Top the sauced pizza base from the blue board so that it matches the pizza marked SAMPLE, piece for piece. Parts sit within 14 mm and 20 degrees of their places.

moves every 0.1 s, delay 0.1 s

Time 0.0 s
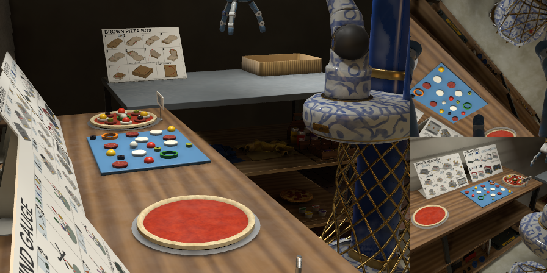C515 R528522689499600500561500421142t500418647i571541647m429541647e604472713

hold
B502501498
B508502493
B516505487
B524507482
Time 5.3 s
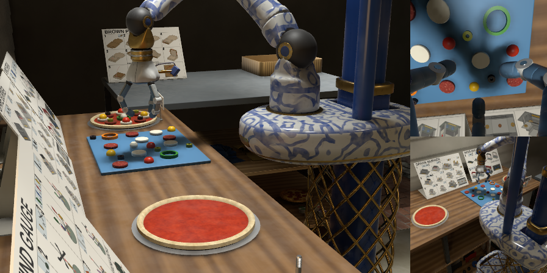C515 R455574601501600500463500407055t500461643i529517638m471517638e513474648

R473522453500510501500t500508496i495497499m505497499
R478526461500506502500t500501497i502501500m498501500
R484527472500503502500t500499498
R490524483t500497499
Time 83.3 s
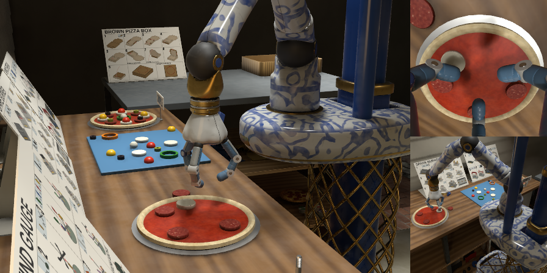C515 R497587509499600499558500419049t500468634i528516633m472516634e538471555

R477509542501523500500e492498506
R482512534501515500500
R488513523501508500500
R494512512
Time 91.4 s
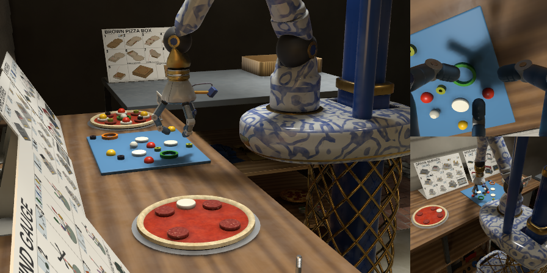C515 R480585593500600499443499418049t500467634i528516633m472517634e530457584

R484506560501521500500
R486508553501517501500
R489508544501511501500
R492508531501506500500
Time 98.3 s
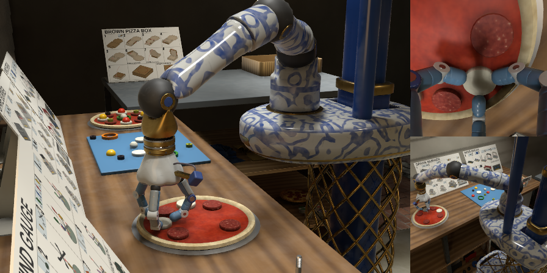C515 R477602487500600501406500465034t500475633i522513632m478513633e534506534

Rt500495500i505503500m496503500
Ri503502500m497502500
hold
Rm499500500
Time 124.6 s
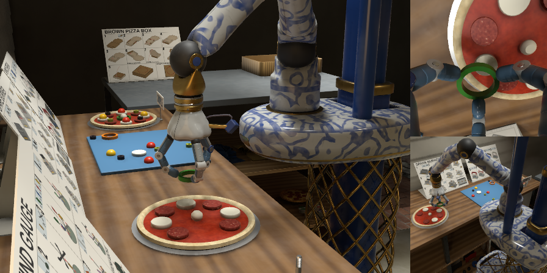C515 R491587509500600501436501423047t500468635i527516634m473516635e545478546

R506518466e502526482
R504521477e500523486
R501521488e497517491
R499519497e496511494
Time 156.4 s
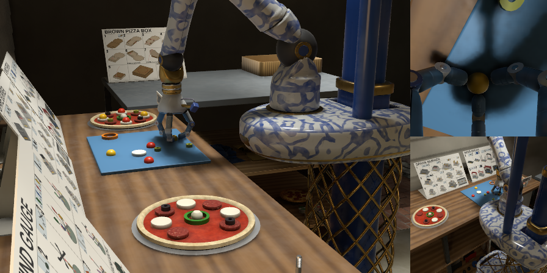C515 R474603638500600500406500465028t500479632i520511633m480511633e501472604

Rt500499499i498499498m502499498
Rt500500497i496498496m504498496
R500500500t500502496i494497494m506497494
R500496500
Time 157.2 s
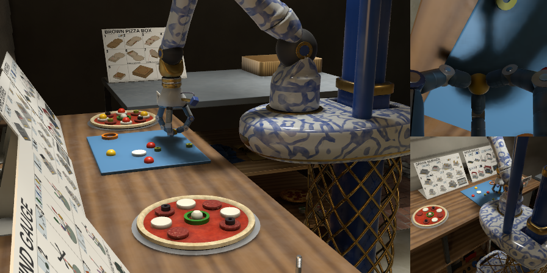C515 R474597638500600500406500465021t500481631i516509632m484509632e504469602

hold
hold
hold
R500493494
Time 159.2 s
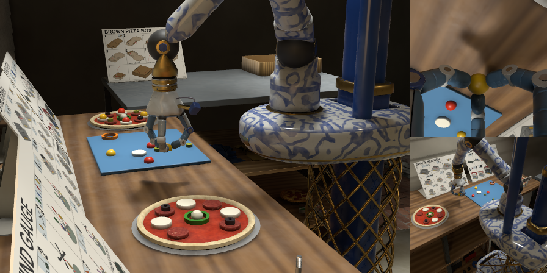C515 R475584549500600501408500462021t500481631i516509632m483509632e536468560

R501501439499498500500
R501503439
R501504439
R501505439499499501500
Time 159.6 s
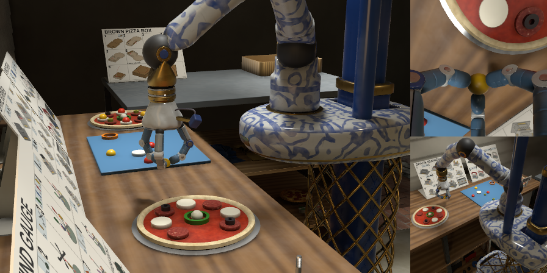C515 R476585521501600501408501460021t500481631i516509632m483509632e539477549

R501507441e499532478
R501510446499499500500e496534480
R500512452e492534484
R499515463
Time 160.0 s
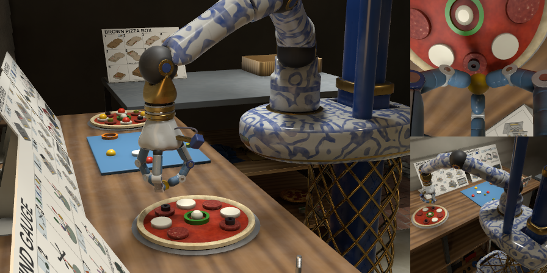C515 R477589496501600501409501459021t500481631i516509632m483509632e538491539

R499518473
R499519486
R498519497
R498515501
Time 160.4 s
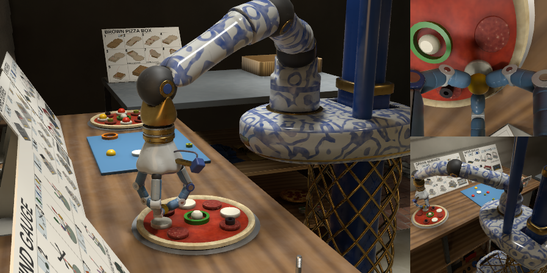C515 R477598486501600501409501459021t500481631i516509632m483509632e534505535

R499510500t500502499i497497498m504498497
Rt500501499i499499499m501499499
Rt500499500i500501500m499500500
R499500501i501501500m499501500
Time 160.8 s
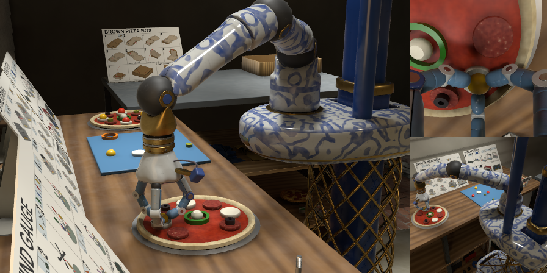C515 R477600486500600500409500459022t500481631i517508632m483509632e534506534

Rt500498500i502501500m498501500
Rt500497500i502501500m498502500
Rt500496500i503502500m497502500
Ri503503500m497502500
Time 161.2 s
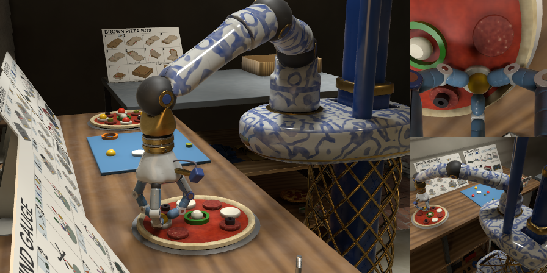C515 R476600486500600500409500459027t500478631i519510632m481510632e534506534

Rt500497501m498502501
hold
Ri501501501m499501501
Rm499501500
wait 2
R500490500
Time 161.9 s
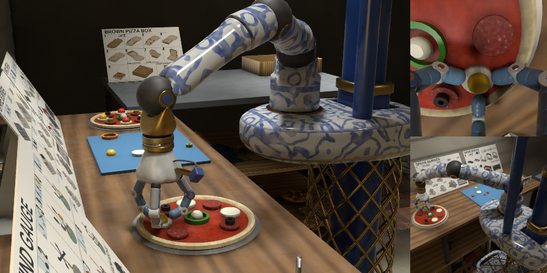C515 R476600486500600500409500459035t500474632i522513633m478513633e534506534

R500480502t500499500i502501500m499501500
R496475513
R489475526
R483479541
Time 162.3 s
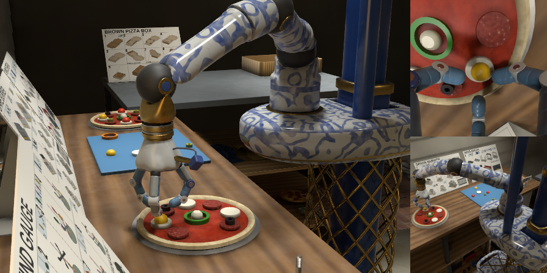C515 R476593488500600500409500459037t500474632i523513633m477513633e534500536

R480485550e497474515
R479489554
R478492555
R478495556
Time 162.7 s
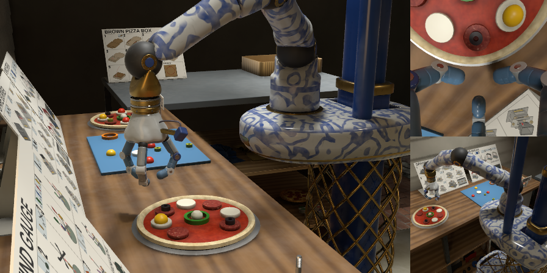C515 R467586509500600499409500459038t500473632i524514633m477514633e533488543

R478496555
R478497555e485490516
R478498555e484493516
R478500555e482494518
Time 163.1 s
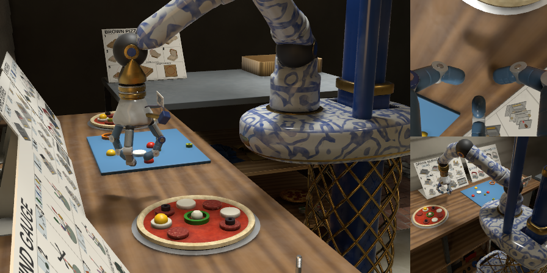C515 R458584534500600499409500459038t500473632i524514633m477514633e526481552

R478500556e480495519
R478500556e479497520
R479501555e478499521
R479502554e477502521
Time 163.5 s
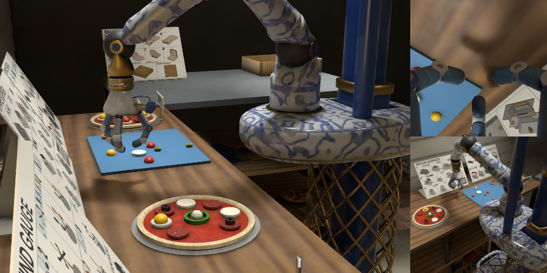C515 R448584559500600500409500459038t500473632i524514633m477514633e517479561

R478503554e476504522
R478505555e475507523
R479506554e476509524
R482507547e478510522
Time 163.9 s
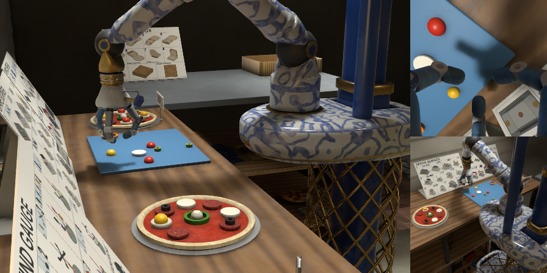C515 R438586583500600500409500459038t500473632i524514633m477514633e506480571

R485508539e481510518
R489508527
R494509516
R497505508
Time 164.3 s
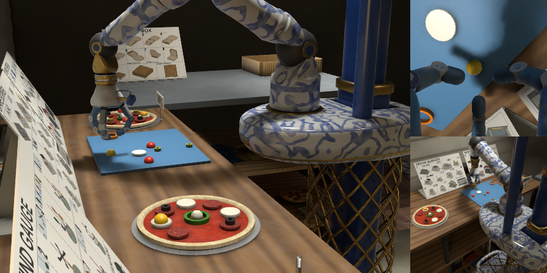C515 R432590600500600500409500459038t500473632i524514633m477514633e498485579

hold
R500500500
hold
R500501500
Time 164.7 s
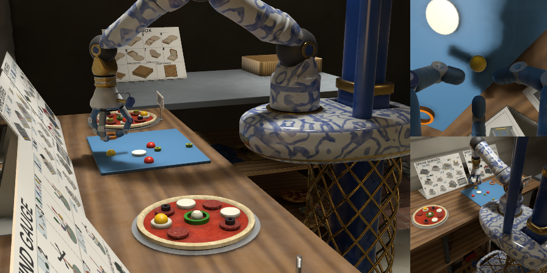C515 R431591602500600500409500459038t500473632i524514633m477514633e497486580

R501510499
R501519499
R501522499
R501521500
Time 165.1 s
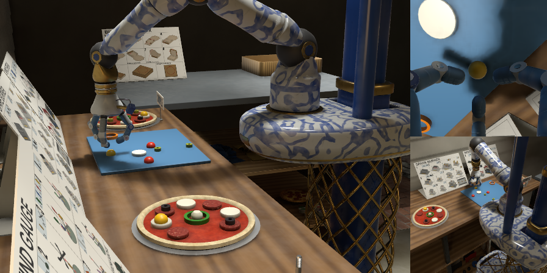C515 R431597602500600500409500459038t500473632i524514633m477514633e495488580

R500515500
R500510500
hold
hold
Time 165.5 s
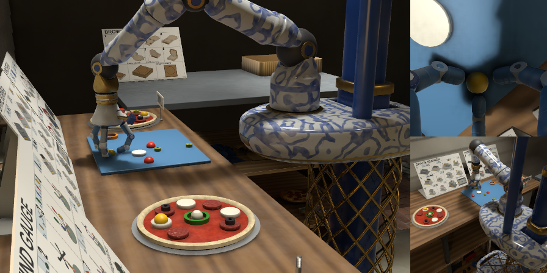C515 R431603602500600500409500459038t500473632i524514633m477514633e493492580

hold
R500500500t500506500i495497500m505497500
Rt500512500i490494500m510494500
Rt500512500i489494500m510494500
Rt500499500i498499499m501499499
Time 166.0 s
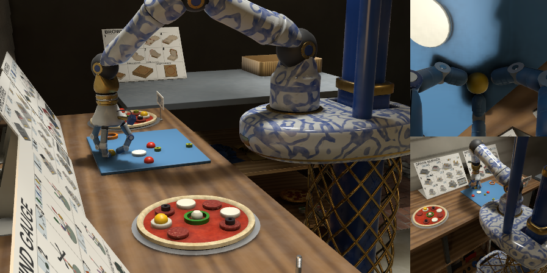C515 R431603602500600500409500459028t500479633i520512633m481511633e493492580

Rt500499498i497498497m503498497
Rt500501496i495497494m506497494
R500497500t500504497i494496495
R500493500t500504498i493497496m506497496
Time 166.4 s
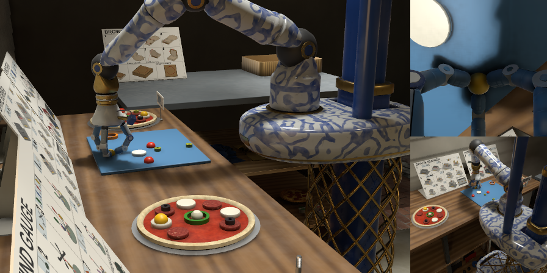C515 R431603602500600500409500459022t500481631i517509632m484509632e493492580

R500486500i493497497m506497497
R500477500
R501478500
R501489500
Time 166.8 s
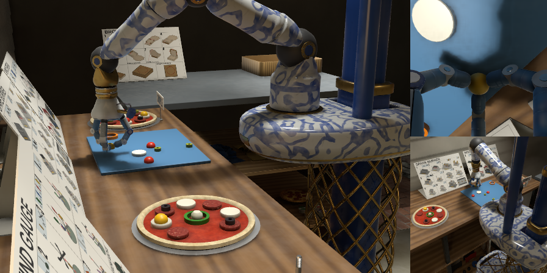C515 R431595602499600500409499459021t500481631i516509632m484509632e496487581

hold
R499500500
hold
R503496497
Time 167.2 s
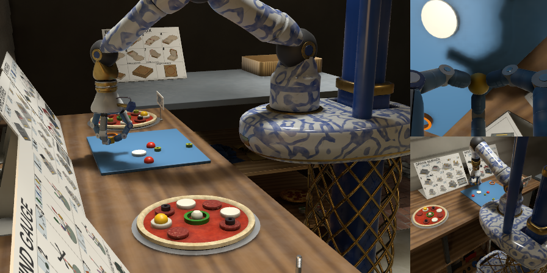C515 R431594602500600500409500459021t500481631i516509632m484509632e496487581

R507490491e509493492
R514486482500498500500e516488487
R522486471500495500500
R530487462500492499500
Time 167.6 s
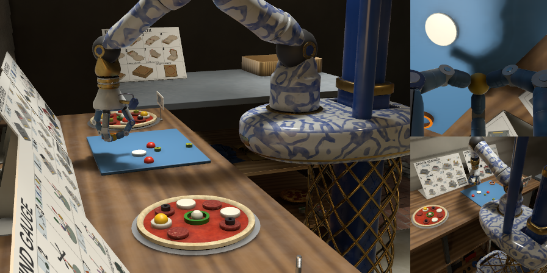C515 R434590598500600500409500458021t500481631i516509632m484509632e500483578

R536489454500488499500
R538491450500486499500
R539494449500485499500e534484482
R539496449500483499500e533487483
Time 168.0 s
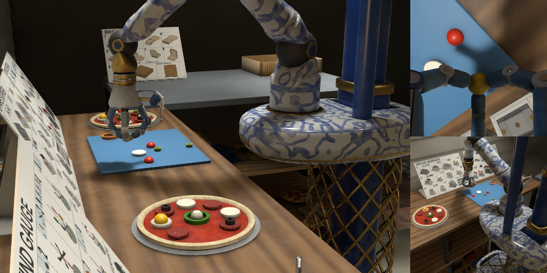C515 R449585578500600500418500443021t500481631i516509632m484509632e514473571

R540498449500482499500
R539499450500481499500
R539499450500481499500
R539500449500481500500
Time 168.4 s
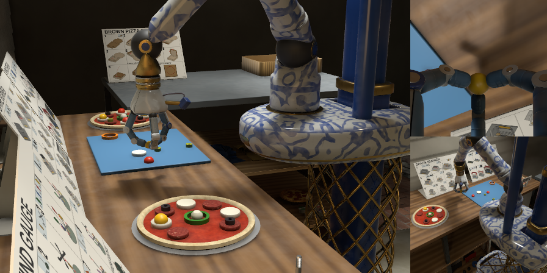C515 R467584556500600500436500423021t500481631i516509632m484509632e528468564

R540501449500481500500e526499486
R539501449500482499500e524502485
R539502449500482499500e521504486
R538504450499484500500e519506486
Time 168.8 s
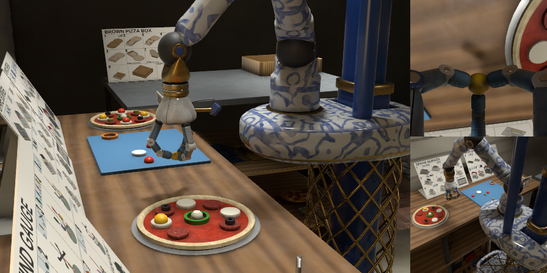C515 R484584533500600501461500408021t500481631i516509632m484509632e539467558

R539506450499485500500e519509484
R537508452499487499500e517512483
R533510457500490499500
R527512464499493500500
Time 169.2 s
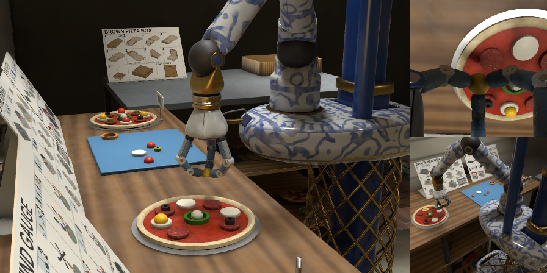C515 R501587511500600501483501401021t500481631i516509632m484509632e548472551

R522516472499496500500
R514519482
R506520492
R501517499
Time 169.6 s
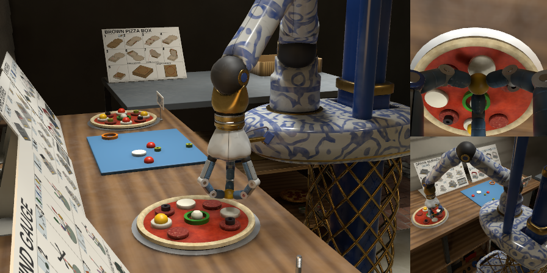C515 R511594498500600501490501401021t500481631i516509632m484509632e552479544

R500512501
R500507501t500502499i497498498m503498498
Rt500501500i499500500m501500500
Rt500499500i501501500m499501500
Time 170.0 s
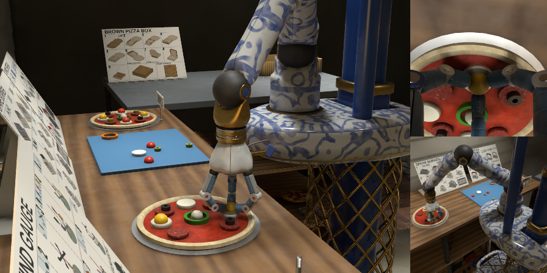C515 R512600497500600500490500401021t500481631i516509632m484509632e550482542

R500500500t500498500i502501500m498501500
Rt500497500i502501500m498501500
Rt500497500i503501500m497501500
Rt500496500i504502500m497502500
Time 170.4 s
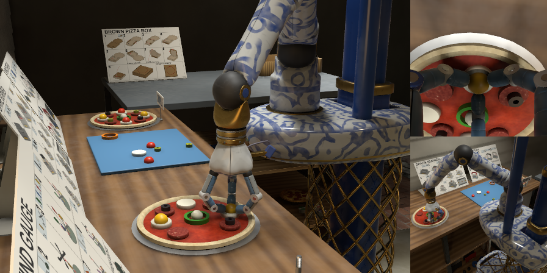C515 R512600497500600500490500401025t500479632i518510632m482510632e550482542

Rm497502500
Rt500498500
Rt500499501
Rm499501501
